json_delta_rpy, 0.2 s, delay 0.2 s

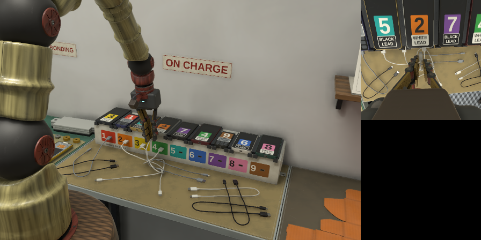R 638 -64 120, 11 -9 -99, -15 -99 7, 11. Base. Camera -448 -409 682, 89 20 -40, 23 -97 3

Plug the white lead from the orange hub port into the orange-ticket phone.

{"arm": {"position": {"x": -0.4, "y": 0.2, "z": 0.3}, "grip": 0.00}}
